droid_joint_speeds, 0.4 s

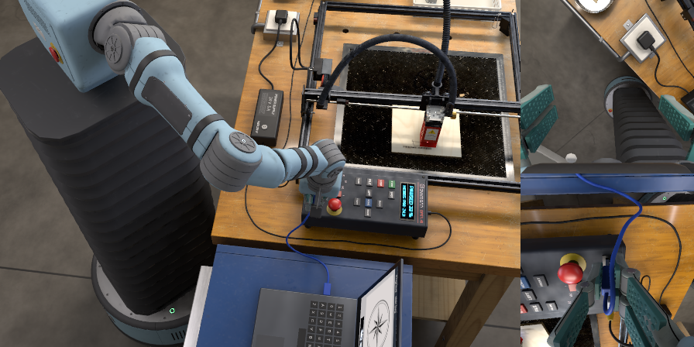R joints -35 84 91 98 -52 -50, 259 -482 961, 7 19 -98, -69 72 9, 11. L joints 69 0 46 0 -114 0, 553 212 1126, 0 0 -100, 0 -100 0, 120. Torso joints 496. Camera -251 -1058 2184, 31 48 -82, 80 -60 -5

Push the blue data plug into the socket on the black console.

[0.22, -0.19, -0.02, -0.21, -0.22, 0.03, 1.00, 0.02, 0.00, -0.05, 0.00, 0.03, 0.00, 0.00, 0.000]
